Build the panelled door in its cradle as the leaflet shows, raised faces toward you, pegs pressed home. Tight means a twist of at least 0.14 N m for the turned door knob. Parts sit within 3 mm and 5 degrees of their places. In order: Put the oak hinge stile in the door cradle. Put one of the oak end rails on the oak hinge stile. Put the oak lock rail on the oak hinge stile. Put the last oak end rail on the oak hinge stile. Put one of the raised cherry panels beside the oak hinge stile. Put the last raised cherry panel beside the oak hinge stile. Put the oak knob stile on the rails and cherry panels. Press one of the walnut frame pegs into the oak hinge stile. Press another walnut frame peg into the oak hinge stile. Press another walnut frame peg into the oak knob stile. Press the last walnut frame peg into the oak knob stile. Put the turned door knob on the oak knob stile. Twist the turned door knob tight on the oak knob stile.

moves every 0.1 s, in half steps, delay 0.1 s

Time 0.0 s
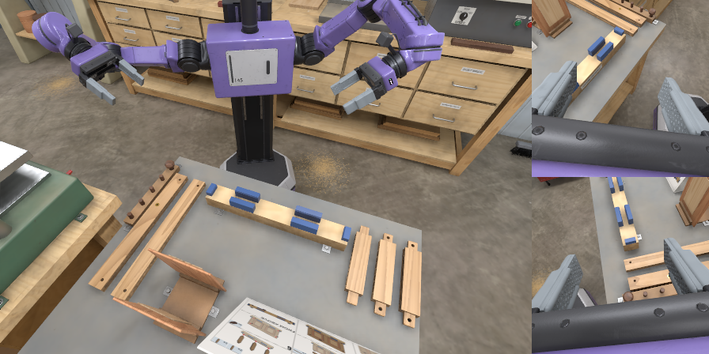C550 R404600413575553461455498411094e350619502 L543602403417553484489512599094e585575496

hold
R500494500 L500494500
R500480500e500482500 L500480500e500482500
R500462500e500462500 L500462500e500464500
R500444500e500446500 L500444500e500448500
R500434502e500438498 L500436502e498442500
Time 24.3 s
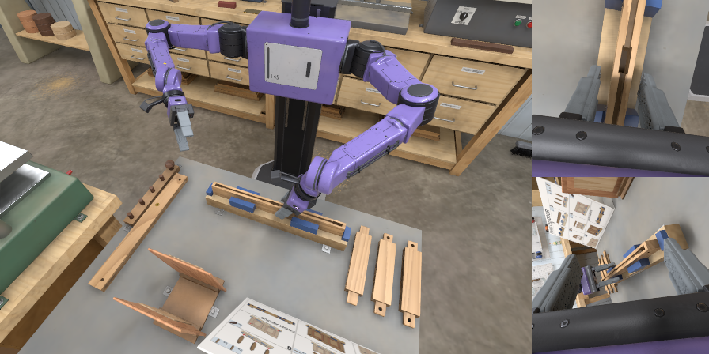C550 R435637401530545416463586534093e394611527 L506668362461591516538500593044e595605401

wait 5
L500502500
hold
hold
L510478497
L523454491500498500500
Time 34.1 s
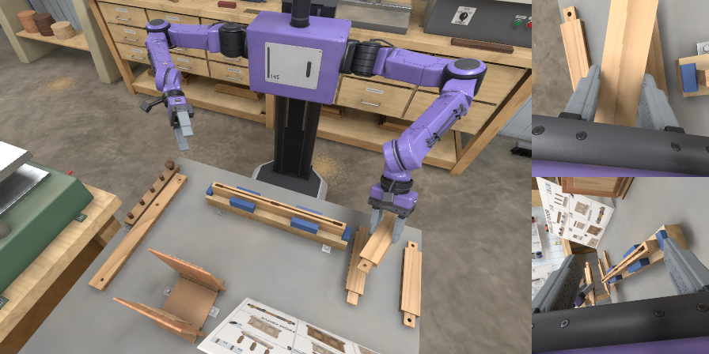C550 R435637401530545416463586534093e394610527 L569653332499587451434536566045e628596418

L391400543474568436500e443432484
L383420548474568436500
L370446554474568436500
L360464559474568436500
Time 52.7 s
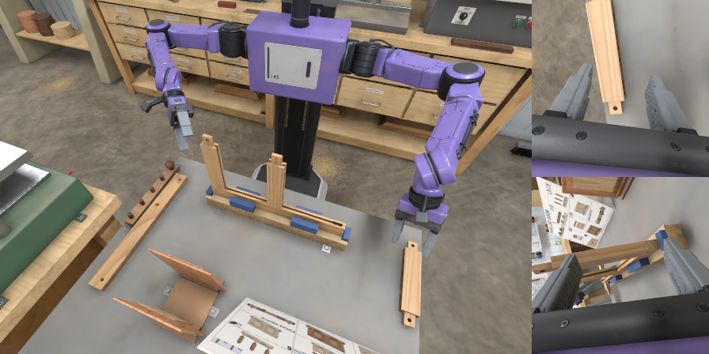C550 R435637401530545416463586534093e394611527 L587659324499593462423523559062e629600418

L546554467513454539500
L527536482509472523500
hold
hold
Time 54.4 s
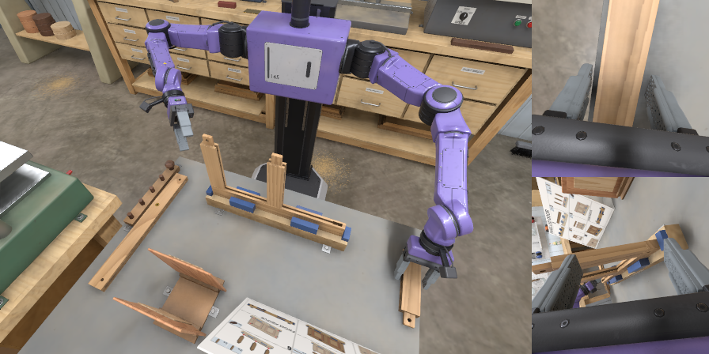C550 R435637401529545416463586534093e394611527 L592685313487594469407500538062e618612409

hold
hold
L500500500500500500460
L500500500500500500460
L500500500500500502460
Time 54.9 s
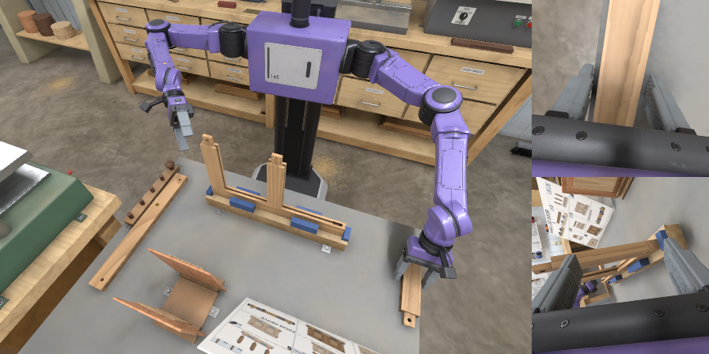C550 R435637401530545416463586534093e394611527 L592685313488594468407500538045e617613409

L500500500500500500490
L500488502498500502490
L502466502494500502490
L502430506488500505500
L499394510481500509500e561472542
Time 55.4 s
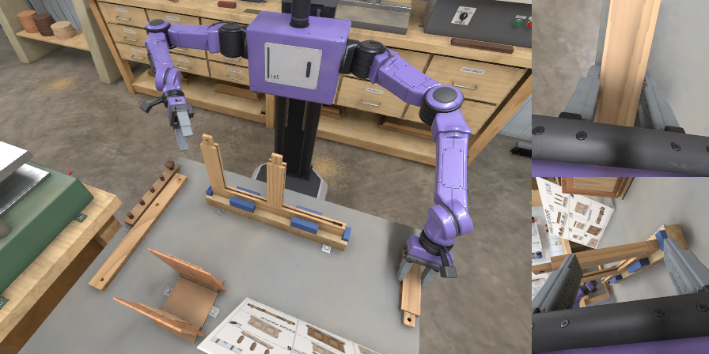C550 R435637401530545416463586534093e394611527 L592684313487594468407500538045e619612410

L493372516471500512500
L484362523459500517500
L476362528447500520500
L468364534438500526500
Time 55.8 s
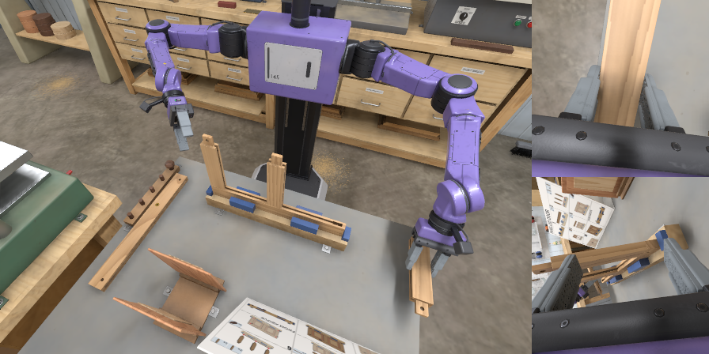C550 R435637401530545416463587534093e394611527 L592666315482587455407500537045e630607418

L459368537434500528500
L449378541432502528500
L437398544434502528500
L429422545436502526500
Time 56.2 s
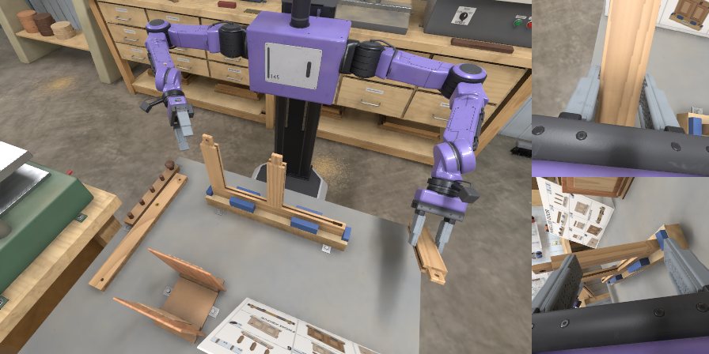C550 R435637401530545416463587534093e394611527 L586645320472563427407501537045e643608433

L423444547442502524500
L419462547446502522500
L415472546451502521500
L411478548451502521500
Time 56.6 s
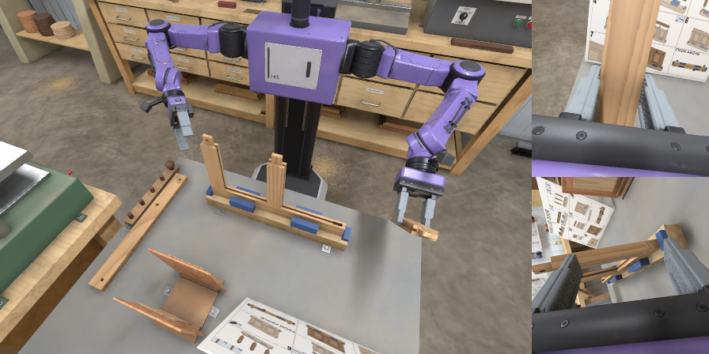C550 R435637401530545416463586534093e394611527 L575634327466531411407501536045e647611441

L404478552447502520500
L398476557440502522500
L394474561438502526500
L396478563438504526500
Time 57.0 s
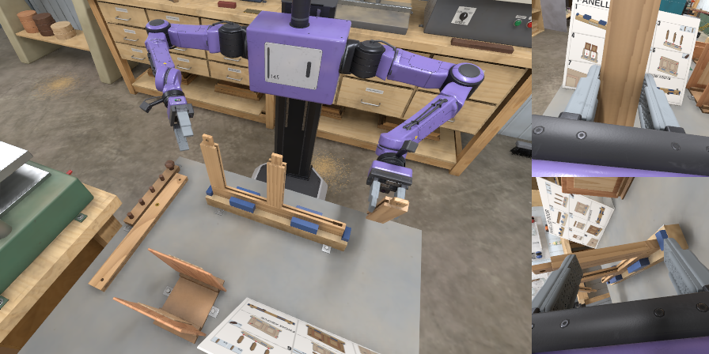C550 R435637401530545416463586534093e394611527 L561630335464501407407501536045e645612437

L414492552450504523500e447534430
L441512538465502516500e454532445
L469524520479500509500e468530466
L487528509e483514481
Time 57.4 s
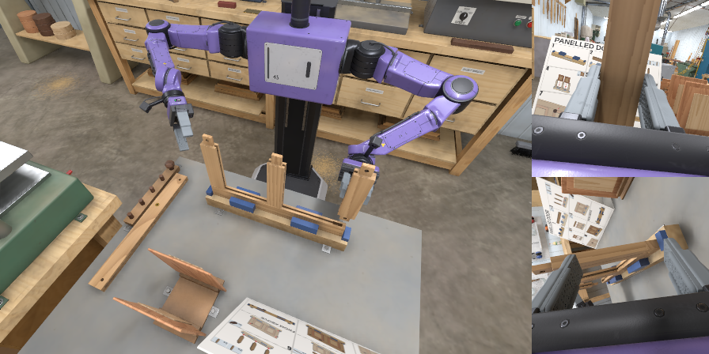C550 R435637401529546416463586534093e394611527 L546629344464470412407500538045e638616426

Le491510491
hold
L500504500
hold
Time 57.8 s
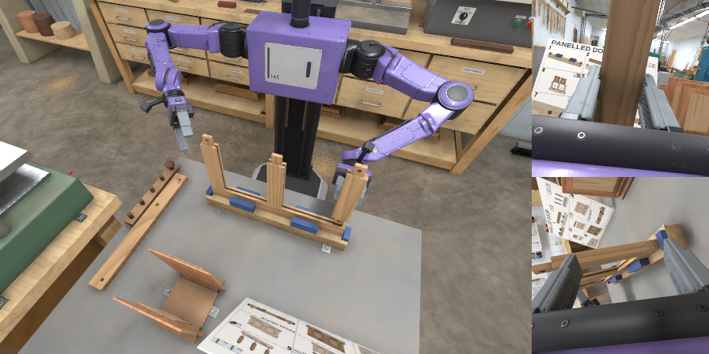C550 R435637401530545416463586534093e394611527 L544632345464466413407500538045e635618424

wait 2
L500502500
L500504500
L500510500
L500512500
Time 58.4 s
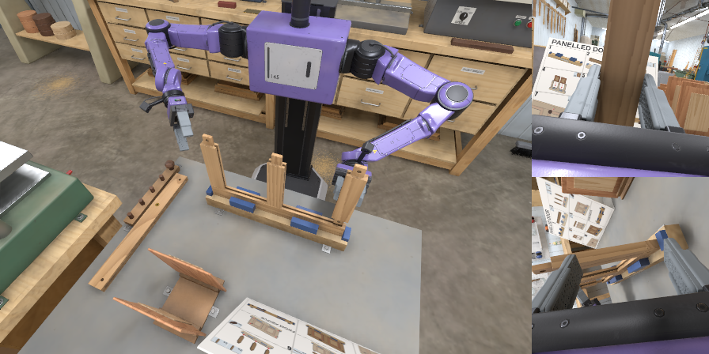C550 R435637401530545416463586534093e394611527 L544633345465466413407500538045e635619423

L500512500
L500510500
hold
hold
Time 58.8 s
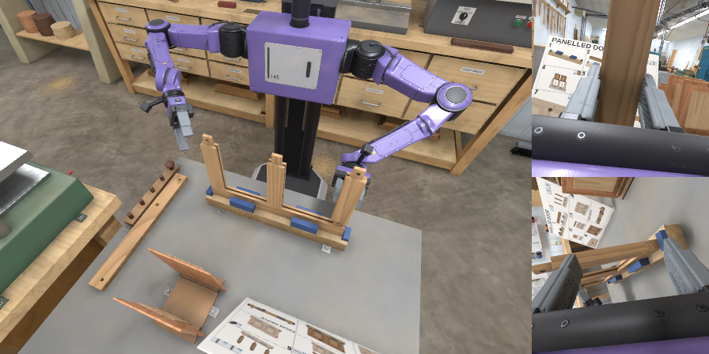C550 R435637401530545416463586534093e394611527 L544635345465466413407500538045e634619423

hold
hold
L500506500
L500512500
L500524500
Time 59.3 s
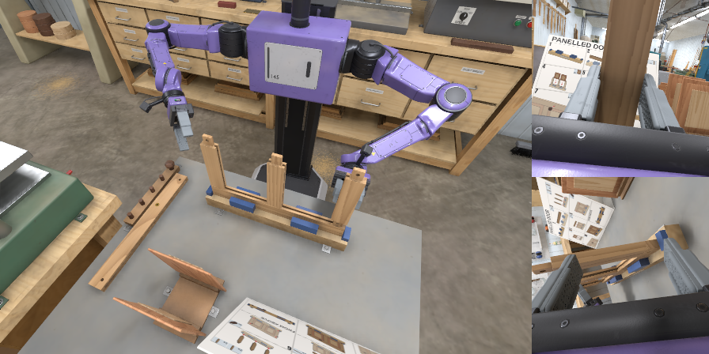C550 R435637401530545416463586534093e394611527 L544636345464466413407500538045e634620423

L500532500
L500532500
L500524502
hold
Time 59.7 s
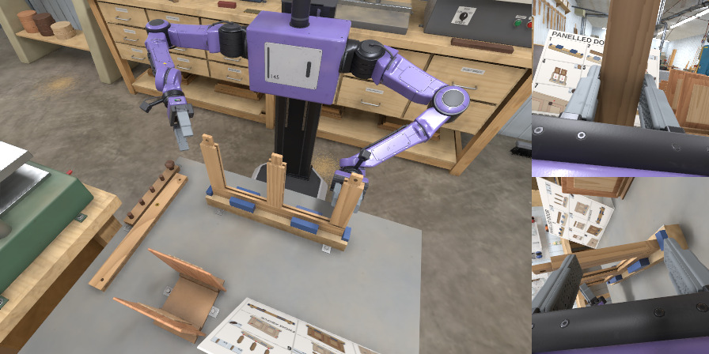C550 R435637401530545416463586534093e394611527 L544640345464466413407500538045e633621422

hold
L500502500
hold
hold
L500502500500500500518
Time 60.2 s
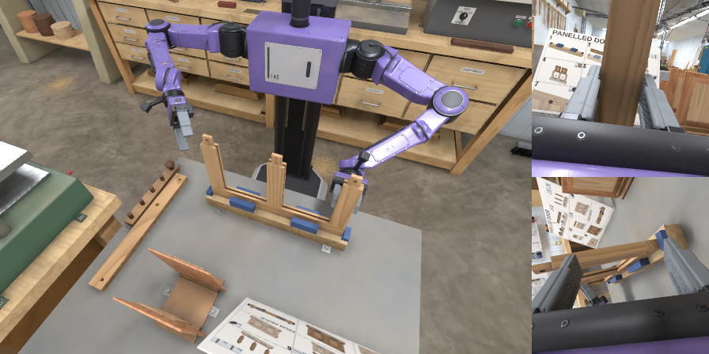C550 R435637401530545416463587534093e394611527 L545641345465465413407500538045e633621421

hold
hold
hold
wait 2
R490498503500492506474 L507500518
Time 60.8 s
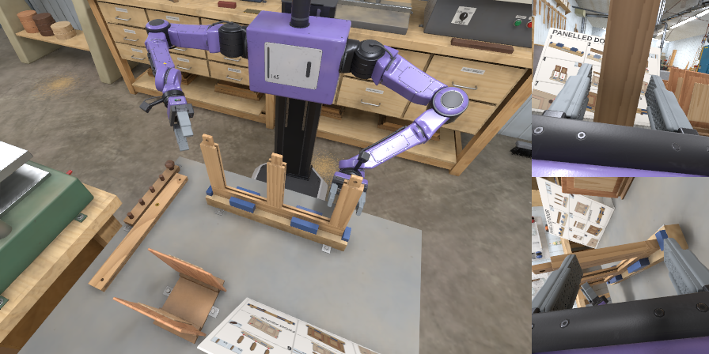C550 R435637401530545416463586534093e394611527 L545642345465465413407500538063e632621421

R478494507501484514500 L514498537502500500531
R459488513500472526500 L520492557510504495500
R447484520502462534500 L518482565521510487500
R440482524501456538500 L508472555536516476500
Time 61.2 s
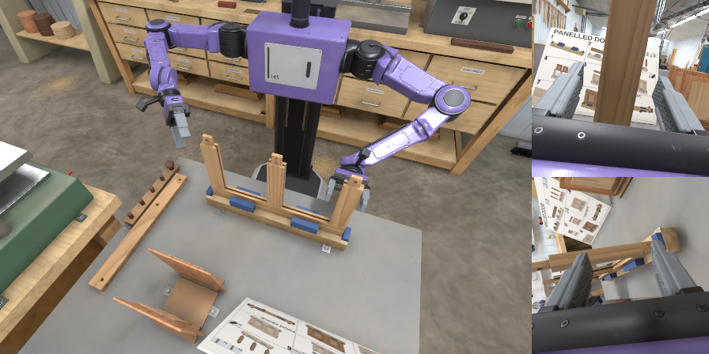C550 R432637401532548418455584531067e394611528 L546641350464467413408500538093e635621424

R442480524501456538500 L495464538548522469500
R449482521500458534500 L486462525552524467500
R455486517500464530500 L485464521550526471500
R459488515500468526500 L485466521546524475500
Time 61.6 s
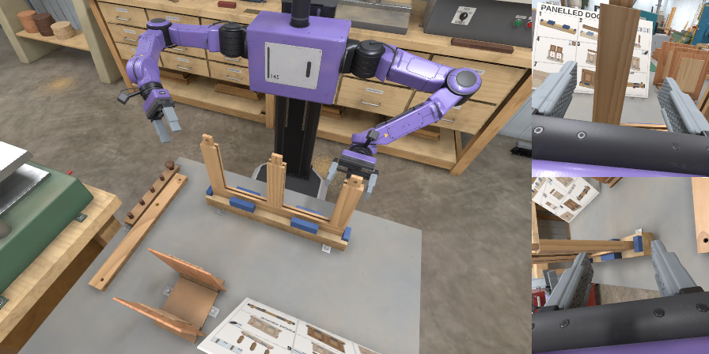C550 R423634405540556427433572519067e394610529 L547637357453494412412504547094e646614437

R461488513500472526500 L487468519542522477500
R459488513500472526500 L484464523538524478500
R457488515502470528500 L482460527535530482500
R453490517502468528500 L480454533533534484500
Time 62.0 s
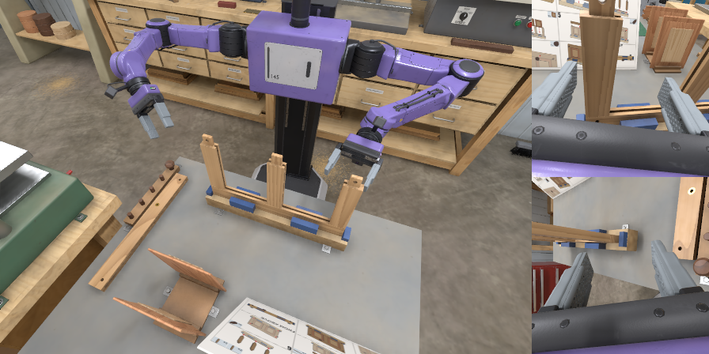C550 R416632408543562435421561506067e394609527 L545631360444521420419504558094e649612444

R449488519502466532500 L475444540527542490500
R443486520502462534500 L468434552520552495500
R439484520501458538500 L462424564512564503500
R436484522501456538500 L459414573505572514500
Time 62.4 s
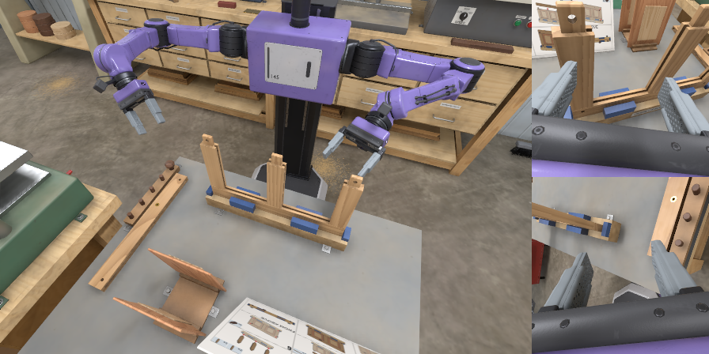C550 R408630411543570443412546491067e393608524 L541623365431537438433499574094e649610445

R434482522501456540500 L457406579499578522500
R430482523501454542500 L456398585494582530500
R426480525501452544500 L456392589492586534500
R422482525503452544500 L458388593492590536500
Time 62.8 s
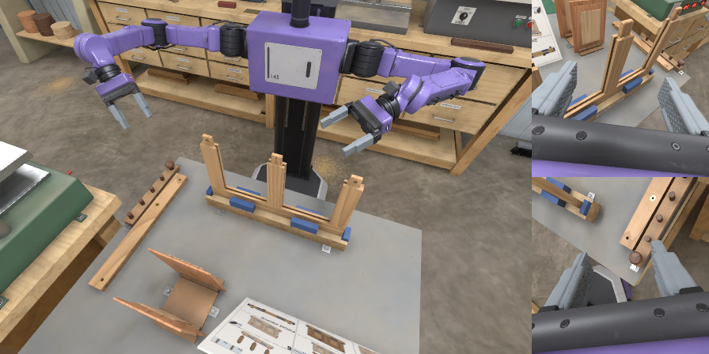C550 R398627415539580454409526468067e393606519 L535609378409531471468494595094e649609444

R424482523503454544500 L462390592492588536500
R437486518504460536500 L469404580492576532500
R451488515502470528500 L478428563494558526500e468490446
R471492510501482518500 L487458539497536516500
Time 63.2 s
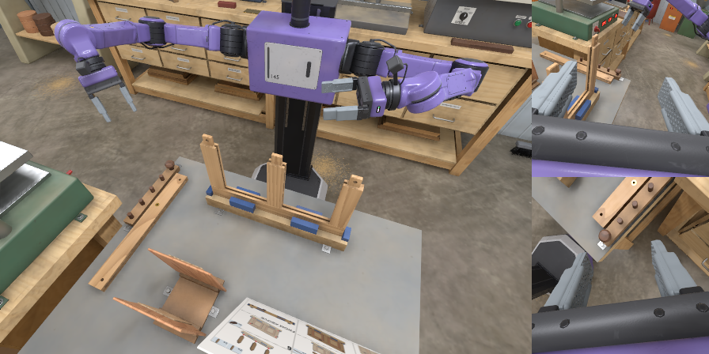C550 R386624418530588464416506446067e393602514 L529591392402513516515497599094e645605436

R486496505 L495482520
hold
hold
L500500500502502500500
